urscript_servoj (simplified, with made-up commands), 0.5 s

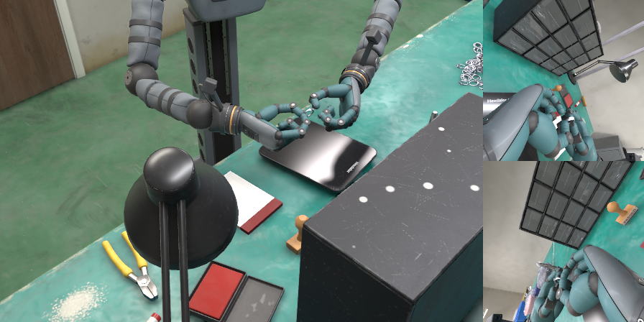R joints 32 23 -24 81 -79 37 -138, 566 -23 930, 4 99 15, 97 0 -26, 0, tips 18 41 106, 19 52 108, 6 45 63, -10 42 56, -22 42 51. L joints 79 40 -105 85 68 16 118, 566 -9 930, 4 -100 4, -96 -3 26, 4, tips 17 -33 107, 18 -62 108, 6 -44 74, -10 -40 66, -21 -39 59. Torso joints 640. Camera 1328 -457 1581, -70 26 -66, 38 92 -3
right: servoj([0.5506, 0.4040, -0.4178, 1.4216, -1.3855, 0.6387, -2.4101])
right: rq_move(255)
right: set_thumb([0.018, 0.041, 0.106])
right: set_index([0.019, 0.052, 0.108])
right: set_middle([0.006, 0.045, 0.063])
right: set_ring([-0.010, 0.042, 0.056])
right: set_little([-0.022, 0.042, 0.051])
left: servoj([1.3829, 0.6903, -1.8282, 1.4794, 1.1869, 0.2749, 2.0528])
left: rq_move(244)
left: set_thumb([0.017, -0.033, 0.107])
left: set_index([0.018, -0.062, 0.108])
left: set_middle([0.006, -0.044, 0.074])
left: set_ring([-0.010, -0.040, 0.066])
left: set_little([-0.021, -0.039, 0.059])
set_torso([0.640])

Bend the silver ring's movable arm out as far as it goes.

right: servoj([0.5504, 0.4034, -0.4175, 1.4208, -1.3851, 0.6389, -2.4113])
right: set_thumb([0.020, 0.056, 0.096])
right: set_index([0.022, 0.037, 0.096])
right: set_ring([-0.010, 0.041, 0.057])
right: set_little([-0.021, 0.041, 0.051])
left: servoj([1.2753, 0.6845, -1.6836, 1.5049, 1.3389, 0.2055, 1.8374])
left: rq_move(249)
left: set_thumb([0.017, -0.035, 0.107])
left: set_index([0.018, -0.059, 0.108])
left: set_middle([0.006, -0.044, 0.075])
